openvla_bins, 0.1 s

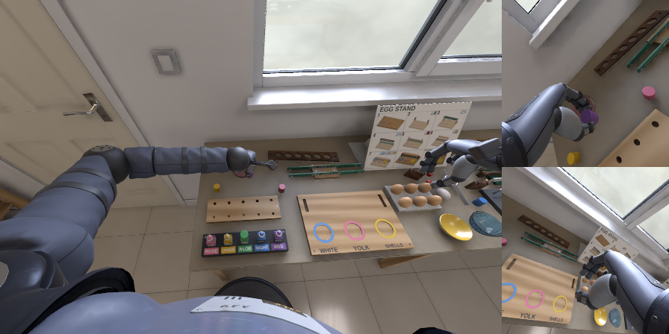R 436 21 441, 0 61 79, 16 -78 60, 29, tips 15 25 124, 23 69 125, 6 69 125, -10 40 66, -22 39 59. L -5 18 739, 0 61 79, -19 78 -60, 19, tips 15 -28 124, 24 -62 126, 6 -62 125, -10 -42 56, -22 -41 51. Base. Head 9 53. Camera 1505, 0 -61 -79

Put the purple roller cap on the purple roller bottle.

128 128 128 128 128 128 77 128 128 128 128 128 128 128 128 128 128 128 128 128 128 128 136 141 117 128 128 128 11 128 128 128 128 128 128 128 128 128 128 128 128 128 128 128 128 128 128 128 128
